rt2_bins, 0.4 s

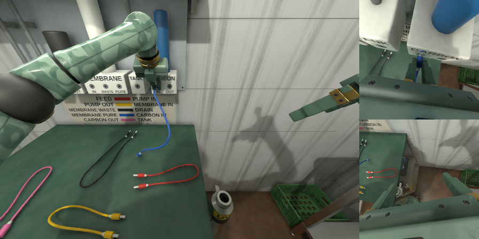R 424 -307 323, 52 20 -83, 34 -94 -1, 110. L 682 96 297, 53 -1 -85, -1 -100 0, 13. Base. Head 0 33. Camera 187 0 454, 84 0 -54, 0 -100 0

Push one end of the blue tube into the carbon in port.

0 128 128 128 128 128 128 0 136 128 127 128 126 128 255 128 128 128 128 128
